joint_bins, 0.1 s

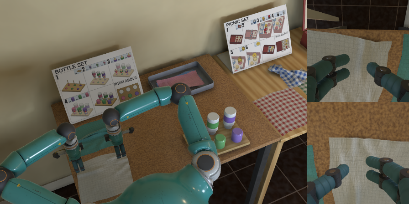R joints 128 44 -80 106 -75 86 94, 426 6 106, 0 -1 -100, -100 6 0, 24, tips 0 -22 146, 12 20 146, -12 20 147. L joints 132 78 -94 120 -72 81 63, 441 190 105, 0 0 -100, 100 -8 0, 24, tips 0 22 146, 12 -20 146, -12 -20 146. Torso joints 373. Base. Camera -505 199 1405, 63 -26 -73, -43 -90 -6

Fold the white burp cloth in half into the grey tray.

128 128 128 129 127 127 129 54 128 126 128 128 130 128 128 130 128 127 128 128 129 127 127 129 54 128 129 128 128 126 128 128 125 128 128 128 128 128
